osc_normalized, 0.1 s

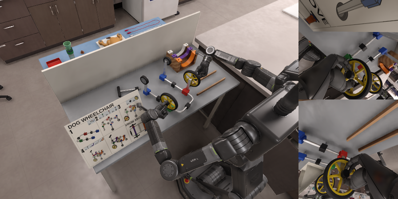R 543 -101 161, -23 97 -2, -25 -7 -97, 20, tips 15 27 124, 24 64 125, 6 61 125, -10 43 56, -22 42 51. L 463 228 162, 24 -97 0, -6 -1 100, 36, tips 14 -21 124, 24 -72 125, 7 -72 126, -10 -40 66, -21 -39 59. Base. Camera -42 749 1179, 47 -36 -81, -57 -82 3

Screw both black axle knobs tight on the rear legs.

[0.000, 0.000, 0.000, 0.000, 0.000, 0.000, 0.88, -0.011, -0.069, 0.019, 0.005, 0.026, 0.007, 0.000, 0.017, 0.008, 0.000, 0.000, 0.000, 0.000, 0.000, 0.000, 0.000, 0.000, 0.000, 0.000, 0.000, 0.000, 0.25, 0.000, 0.000, 0.000, 0.000, 0.000, 0.000, 0.000, 0.000, 0.000, 0.000, 0.000, 0.000, 0.000, 0.000, 0.000, 0.000, 0.000, 0.000]
